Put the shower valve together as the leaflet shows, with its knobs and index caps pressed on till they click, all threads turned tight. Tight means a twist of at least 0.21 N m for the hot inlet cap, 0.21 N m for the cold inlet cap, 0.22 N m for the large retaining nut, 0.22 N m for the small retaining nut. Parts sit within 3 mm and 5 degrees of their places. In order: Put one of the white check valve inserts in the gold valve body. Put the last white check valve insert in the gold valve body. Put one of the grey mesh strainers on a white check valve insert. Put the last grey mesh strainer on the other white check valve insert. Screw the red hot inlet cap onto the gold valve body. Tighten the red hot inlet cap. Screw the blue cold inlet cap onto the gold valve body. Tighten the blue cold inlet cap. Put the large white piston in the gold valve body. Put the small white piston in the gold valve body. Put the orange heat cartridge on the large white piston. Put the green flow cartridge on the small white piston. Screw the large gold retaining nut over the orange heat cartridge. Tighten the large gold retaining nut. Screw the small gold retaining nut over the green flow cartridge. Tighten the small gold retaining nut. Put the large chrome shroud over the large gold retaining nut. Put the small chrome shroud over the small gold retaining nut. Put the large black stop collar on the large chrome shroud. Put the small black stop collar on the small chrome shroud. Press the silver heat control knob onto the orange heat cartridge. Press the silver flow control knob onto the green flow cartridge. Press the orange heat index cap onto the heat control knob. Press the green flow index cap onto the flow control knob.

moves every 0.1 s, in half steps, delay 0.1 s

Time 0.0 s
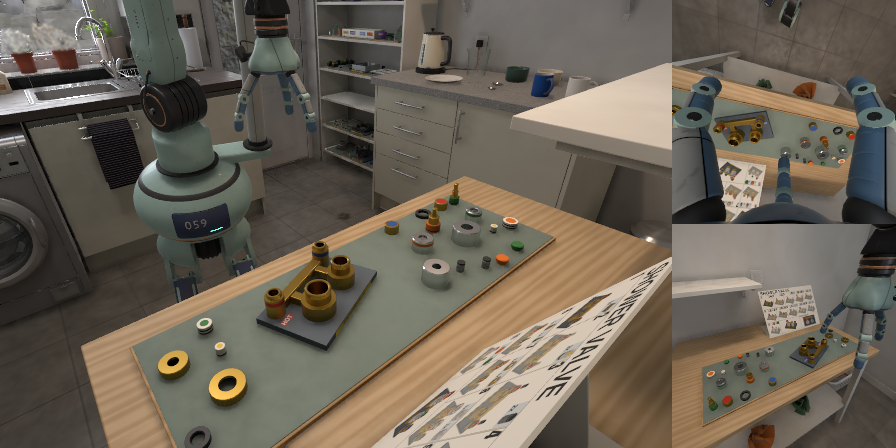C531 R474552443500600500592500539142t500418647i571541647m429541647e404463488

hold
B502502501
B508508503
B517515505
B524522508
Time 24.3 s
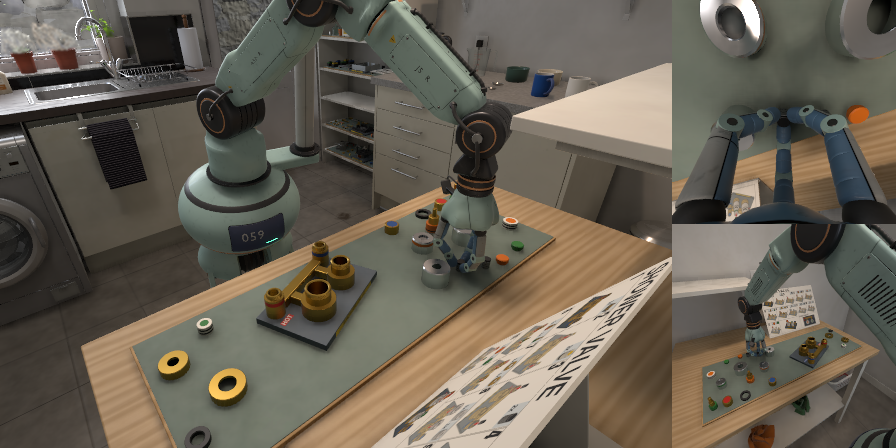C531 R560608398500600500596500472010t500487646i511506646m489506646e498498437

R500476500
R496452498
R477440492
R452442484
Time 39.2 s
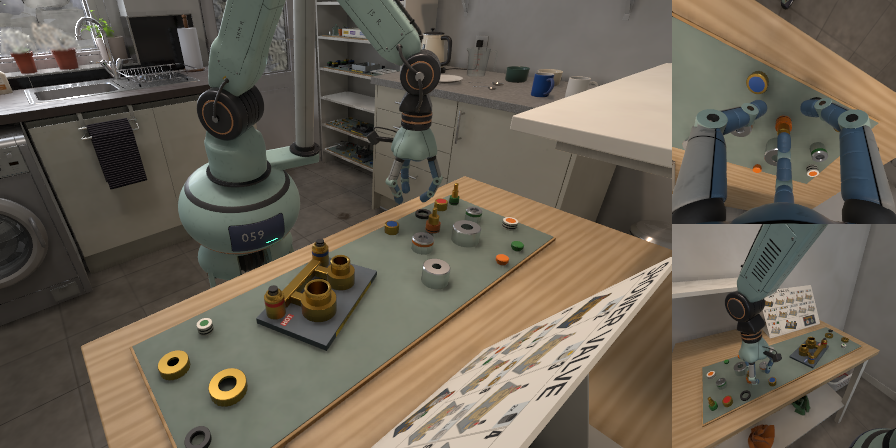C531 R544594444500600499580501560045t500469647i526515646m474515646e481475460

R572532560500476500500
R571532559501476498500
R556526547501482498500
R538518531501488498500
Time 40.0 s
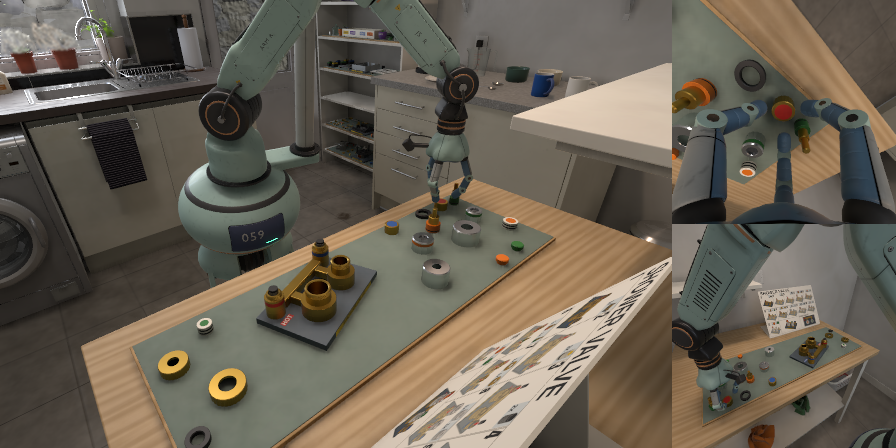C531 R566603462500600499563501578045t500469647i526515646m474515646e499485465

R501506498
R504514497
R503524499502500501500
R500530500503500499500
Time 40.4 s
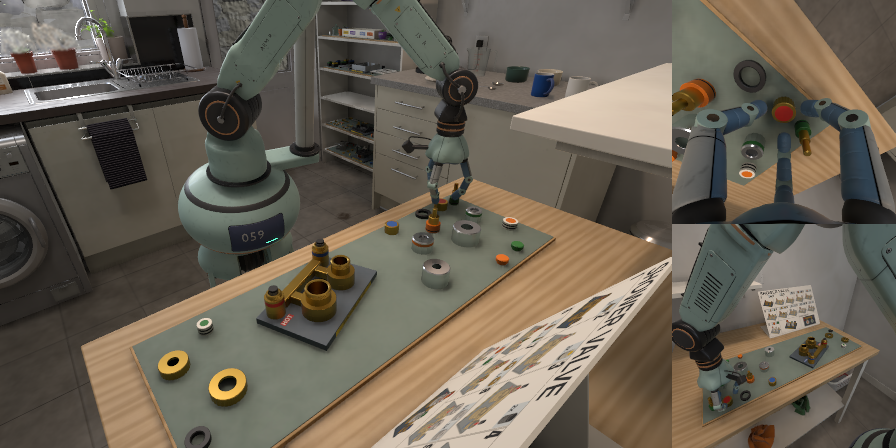C531 R566605461500600499563500578045t500469647i526515646m474515646e500486465

R500522500
R498512499
hold
R500502500
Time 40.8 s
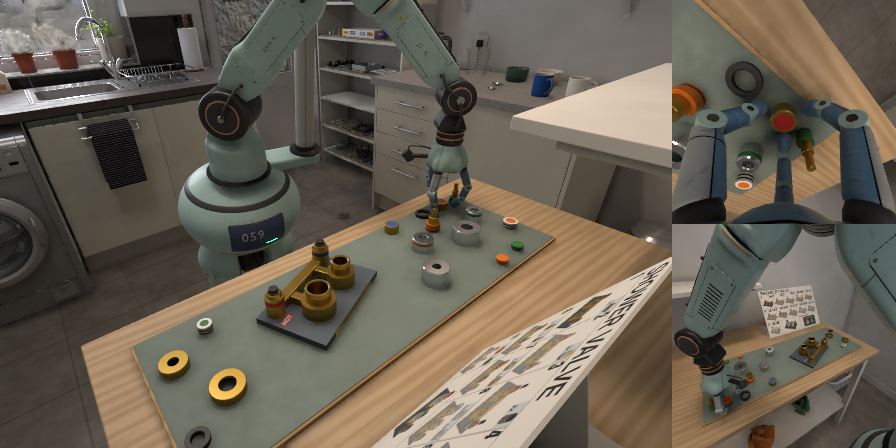C531 R566609461500600501563499578045t500469647i526515646m474515646e502488464

Rt500505500i496498500m504498500
hold
Rt500505500m504498500
Rt500505500i496498500m504497500
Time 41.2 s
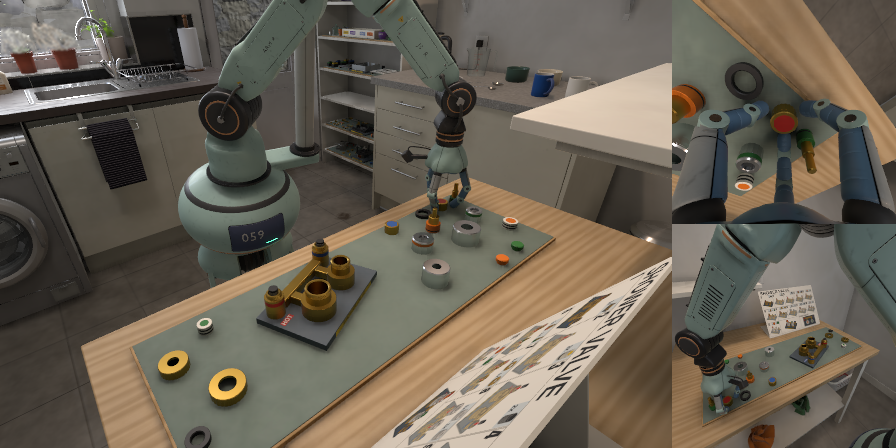C531 R566610461500600501563499578039t500473647i524514646m476514646e502488464

Rt500505500m504497500
Rt500505500i497498500
Rt500505500i496498500m504498500
Rt500500499m499500500
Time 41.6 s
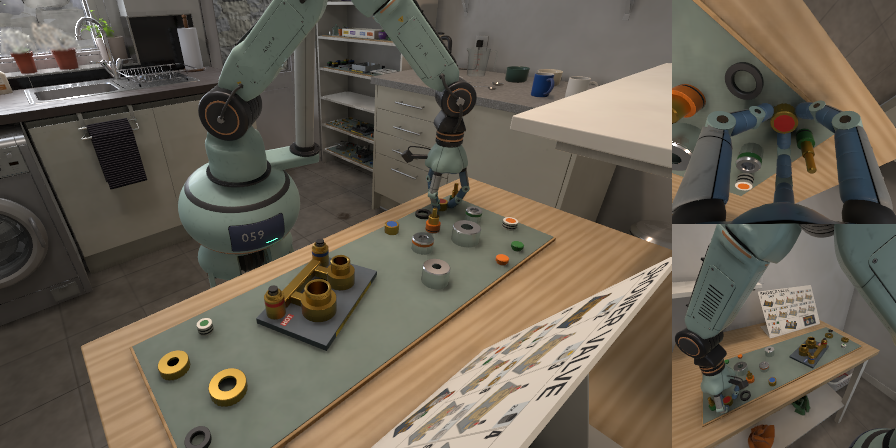C531 R566610461501600501563499578031t500478647i521512646m480512647e502488464

Rt500504498i497498499m504497498
Rt500511495i488493494m514492493
Rt500516493i484491491m519489490
Rt500514494
Ri485491492m517490491
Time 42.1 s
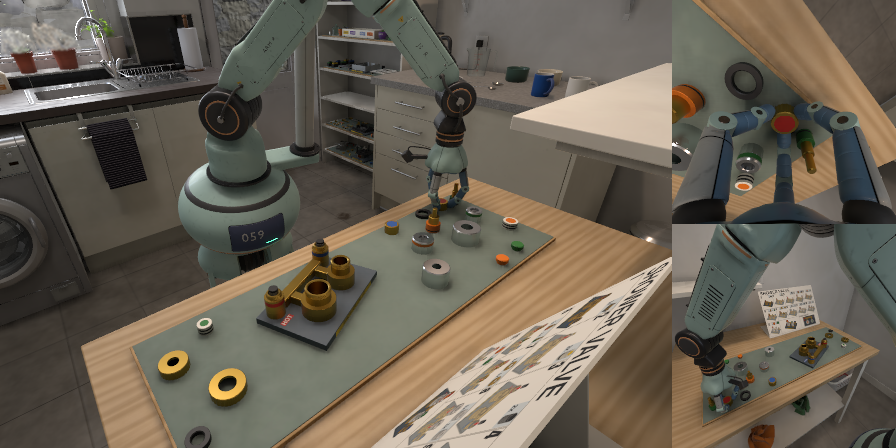C531 R566610461500600501563499578026t500480646i518511646m481511646e502488464

hold
hold
R500478500
R496458495500498500500
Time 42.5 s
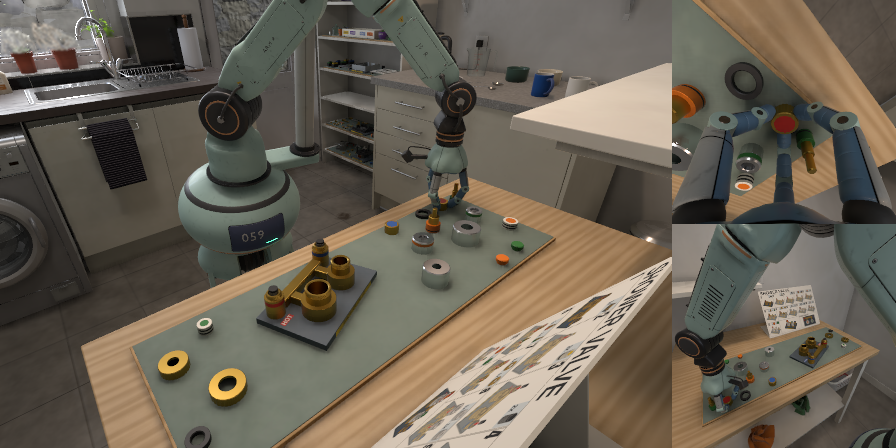C531 R566609461500600501563499578025t500480646i518511646m481511646e502488464

R469454468500492500500
R441458440500488500500t500514494i484490492m518489491
R431458428500486500500t500516493i482489490m520488489
R432460431499486502500t500518492i479488488m522487487
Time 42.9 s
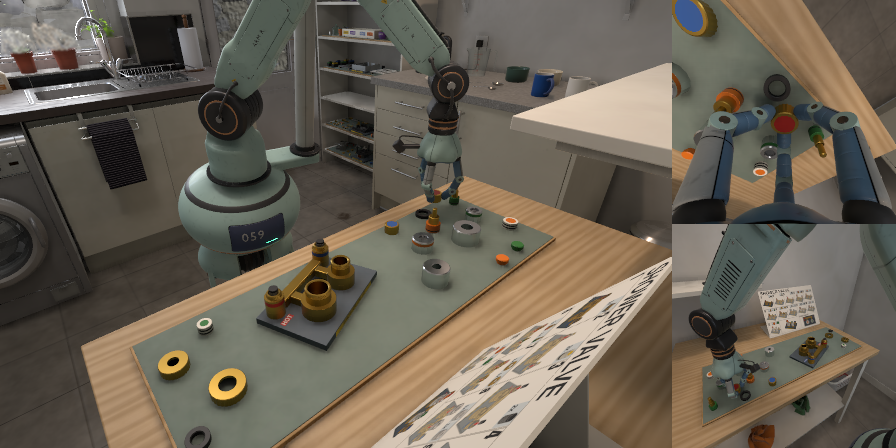C531 R557599453501600501558499581025t500480646i518510646m481511646e493481462

R432466431499484502500t500518491i478487487m523486486
R432474431501484503500t500518491
R430482427501484503500
R430490427500486500500
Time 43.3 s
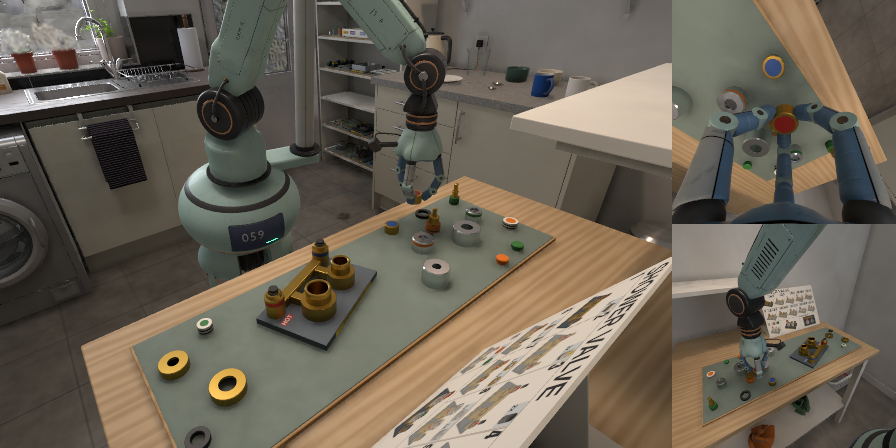C531 R542593437500600501548499588025t500481646i518511645m481511646e480475458

R430494427498486499500
R428494426499484502500
R428494426499484502500
R430496427497484501500
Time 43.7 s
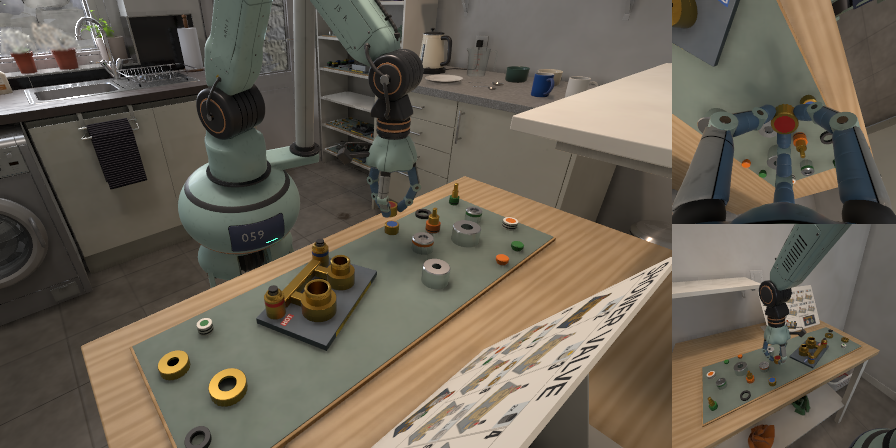C531 R526591421501600502537498593025t500481646i518511645m481511646e471472455

R430496427497484501500
R428494426499484502500
R429494425499484502500
R429494425499484502500
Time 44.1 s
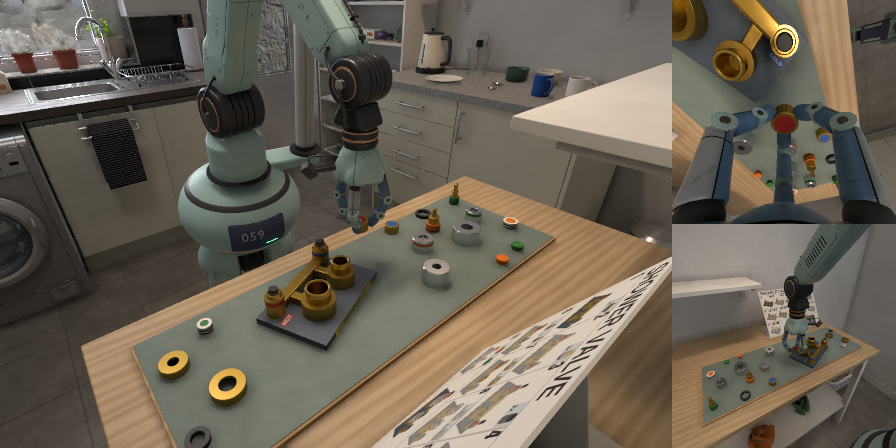C531 R510590405501600501525499597025t500481646i518511645m481511646e465471452

R429496425499484502500
R430498427497484501500
R429498425497484501500
R429498425499484502500
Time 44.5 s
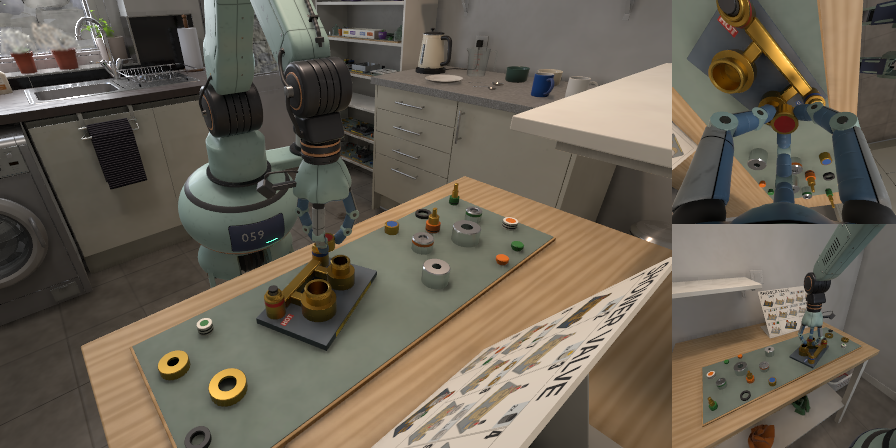C531 R495589388501600501513499599025t500481646i518511645m481511646e461472447

R429500425499484502500
R431502428499486502500
R445504445499488502500
R464506461497492501500
